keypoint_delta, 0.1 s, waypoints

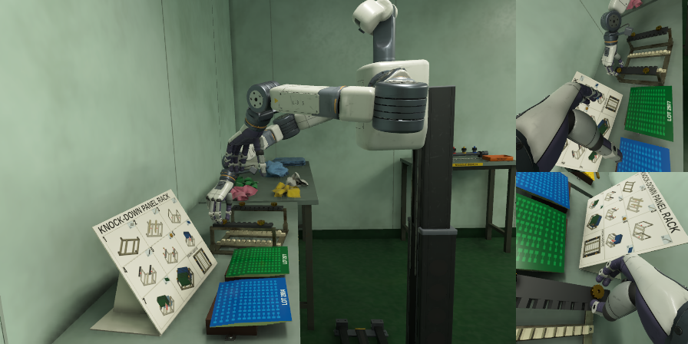R -145 382 1314, 0 100 1, -55 1 -83, 33, tips 15 23 124, 23 70 125, 6 71 125, -9 40 66, -21 39 59. L -27 161 1024, 0 100 0, 57 0 -82, 96, tips 15 12 123, 21 -106 124, 4 -106 125, -13 -107 122, -28 -104 102. Base. Camera 1336, -1 16 99, 100 5 0

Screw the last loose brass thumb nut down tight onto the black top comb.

R499501500472500514528501487t500499500i500500500m500500500r500500500l500500499 L500500500 B500499500
